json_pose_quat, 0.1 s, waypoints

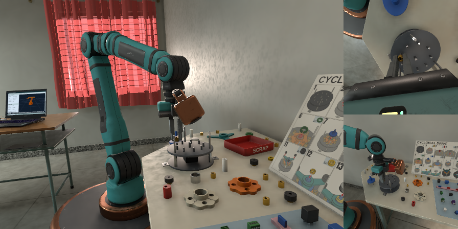R 365 -223 85, 0 -1 -100, 95 31 0, 13. Camera 491 -923 282, -19 97 -17, 98 18 -6
{"arm": {"position": [0.365, -0.223, 0.085], "rotation": [0.001, 0.588, 0.809, -0.003], "gripper": 0.013}}

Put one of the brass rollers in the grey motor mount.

{"arm": {"position": [0.366, -0.225, 0.078], "rotation": [0.001, 0.584, 0.812, -0.003], "gripper": 0.000}}
